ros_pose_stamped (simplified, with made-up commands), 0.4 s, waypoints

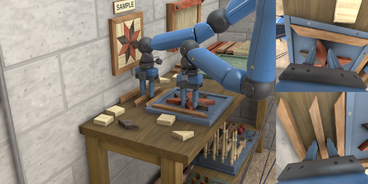R 628 16 25, 0 0 -100, -100 1 0, 33. L 395 76 42, -1 0 -100, 100 0 -1, 39. Base. Camera -103 1246 580, 50 -79 -36, -85 -52 -4
right_pose: {position: {x: 0.6279, y: 0.0163, z: 0.0247}, orientation: {x: -0.705, y: 0.709, z: -0.001, w: 0.001}}
right_gripper: {position: 0.0328}
left_pose: {position: {x: 0.3949, y: 0.0760, z: 0.0422}, orientation: {x: -0.708, y: -0.706, z: 0.001, w: 0.003}}
left_gripper: {position: 0.0388}
base: {forward: 0.0000, left: 0.0000, turn_left: 0.000}

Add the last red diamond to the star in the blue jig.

right_pose: {position: {x: 0.6273, y: 0.0159, z: 0.0251}, orientation: {x: -0.705, y: 0.709, z: -0.001, w: 0.001}}
right_gripper: {position: 0.0198}
left_pose: {position: {x: 0.3957, y: 0.0754, z: 0.0370}, orientation: {x: -0.709, y: -0.705, z: 0.001, w: 0.002}}
left_gripper: {position: 0.0698}
base: {forward: -0.0001, left: -0.0001, turn_left: 0.000}
